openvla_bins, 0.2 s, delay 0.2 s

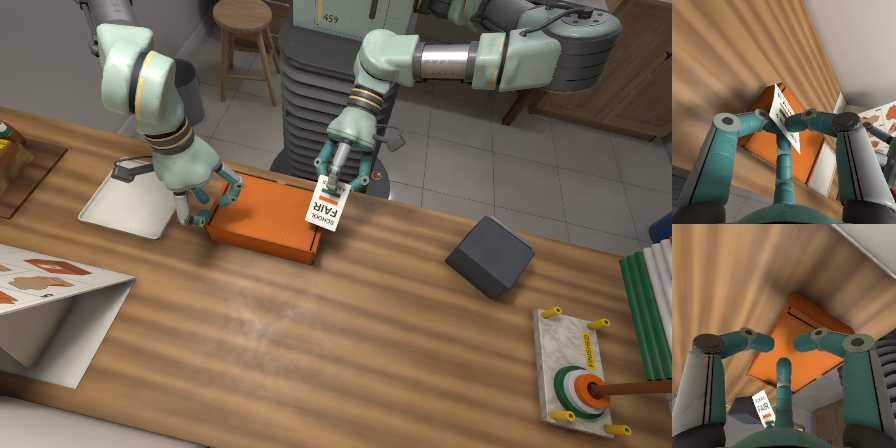R -219 -29 584, 5 58 81, 23 -80 56, 24, tips 0 -20 132, 17 10 132, -17 10 132. L -7 -58 602, -35 92 18, -16 14 -98, 0, tips 0 10 132, 6 -3 131, -6 -3 131. Base. Camera 633, 11 -48 -87

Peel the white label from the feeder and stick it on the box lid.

128 128 128 128 128 128 43 128 128 128 128 128 128 128 128 128 99 126 130 129 124 121 0 128 128 128 128 128 128 128 128 128 128 128 128
